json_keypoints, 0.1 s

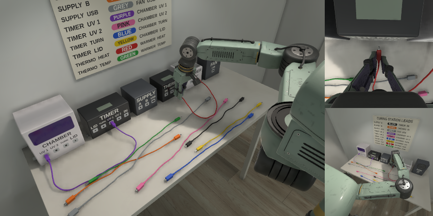R 758 -180 54, 21 0 -98, 2 -100 0, 11. Base. Camera 156 394 647, 61 -48 -63, -63 -77 -3
{"arm": {"points": [733.1, -179.5, 171.8, 757.8, -164.2, 54.4, 758.4, -195.0, 54.5]}, "base": [0.0, 0.0, 0.000]}

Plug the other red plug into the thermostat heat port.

{"arm": {"points": [736.6, -179.3, 172.3, 761.4, -169.3, 54.9, 761.8, -189.2, 54.9]}, "base": [0.1, -0.1, 0.000]}
